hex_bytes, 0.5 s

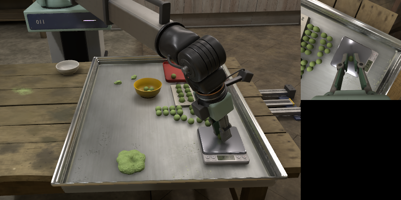R 168 450 567, 31 93 17, 48 0 -88, 15. Camera 494, -1 53 85, 100 2 0

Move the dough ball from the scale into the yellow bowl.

8457BA7407F680081CDBE
